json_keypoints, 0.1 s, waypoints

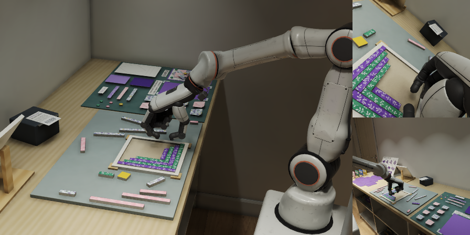R 529 -60 55, -1 -1 -100, 98 18 -1, 14, tips 24 41 155, 25 91 157, 9 62 104, -14 58 91, -31 56 82. Base. Camera 100 1226 782, 26 -86 -43, -95 -32 6
{"arm": {"points": [529.4, -58.8, 174.8, 511.8, -62.7, 54.9, 545.3, -56.5, 54.7], "thumb": [24.2, 41.3, 154.8], "index": [25.0, 91.4, 157.2], "middle": [9.1, 61.9, 104.2], "ring": [-14.1, 57.9, 90.9], "little": [-30.8, 56.0, 82.2]}, "base": [0.0, 0.0, 0.000]}

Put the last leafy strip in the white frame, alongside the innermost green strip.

{"arm": {"points": [556.1, -138.8, 174.2, 539.6, -145.2, 54.3, 571.1, -133.2, 54.0], "thumb": [24.3, 40.1, 154.8], "index": [23.9, 91.3, 156.2], "middle": [9.1, 62.2, 104.5], "ring": [-14.1, 57.4, 93.2], "little": [-29.8, 55.9, 84.1]}, "base": [0.0, 0.6, 0.000]}
